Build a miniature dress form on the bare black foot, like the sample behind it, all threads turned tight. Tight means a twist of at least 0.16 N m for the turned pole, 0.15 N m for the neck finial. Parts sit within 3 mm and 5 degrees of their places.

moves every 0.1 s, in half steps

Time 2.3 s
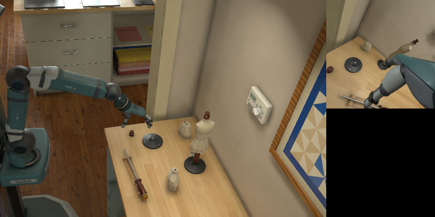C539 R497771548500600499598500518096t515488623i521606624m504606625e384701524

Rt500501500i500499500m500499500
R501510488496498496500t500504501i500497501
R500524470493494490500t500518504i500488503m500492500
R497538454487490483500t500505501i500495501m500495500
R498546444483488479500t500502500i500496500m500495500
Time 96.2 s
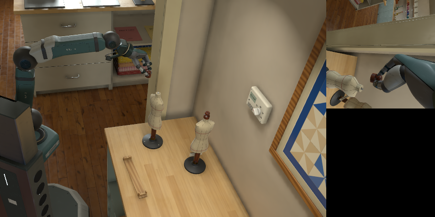C539 R507723589556575464554500584004t515533624i516559625m507545563e380701559

R559490456500512500500t502517494i503483494
R560532450500512498500
R547550456498510498500
R527550470
R514542484500504500500t502514496i502486495
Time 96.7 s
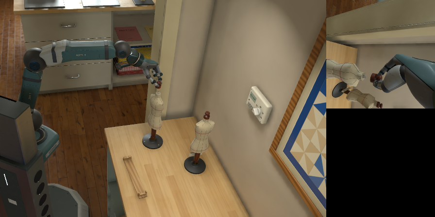C539 R519732579553574459561500579004t515533624i516560625m507545563e389702560

R505526493t501508498i501491497m500500499
Rt501506499i501493498
Rt501507498
R500500500
hold
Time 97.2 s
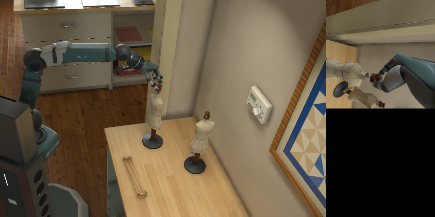C539 R519735579552575459562500579005t515532624i516560625m507545562e389702560

hold
hold
R500504500
R502510500
R502512498
R502510498
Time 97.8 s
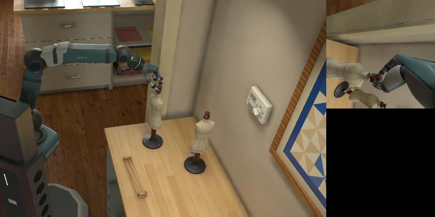C539 R519737578552575459562500579005t515532624i516560625m507545562e389702560

R502510500
R500512500
R500512500
R500510500
hold
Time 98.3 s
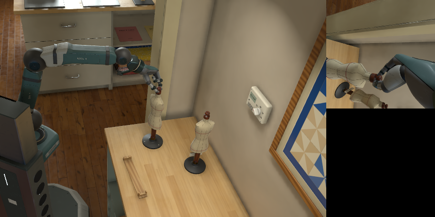C539 R519739579553574459562500579005t516532624i516560625m507545562e389702560

Rt500510497i501491497
R502500500t501513496i502488496m500500501
R502500500500500500500
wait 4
Rt500507498i501493498
Rt500501500i500499500
Rt500498500i500502500
Rt500496500i500504500
Rt500494500i500508500m500500502
Rt499493500i499508500m500500504
